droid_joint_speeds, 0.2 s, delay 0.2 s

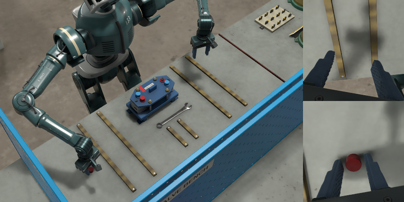R joints 65 71 -88 94 -100 69 10, 421 -415 833, 0 0 -100, 26 -96 0, 35. L joints 114 88 -114 128 90 -89 19, 325 361 992, 0 0 -100, -35 -94 0, 60. Torso joints 426. Base. Camera 1199 -696 2364, -47 39 -80, 64 77 0

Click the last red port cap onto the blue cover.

[0.00, 0.00, 0.00, 0.00, 0.00, 0.00, -0.01, 1.00, 0.00, 0.00, 0.00, 0.00, 0.00, 0.00, 0.00, 0.45, 0.000, 0.000, 0.000, 0.00]
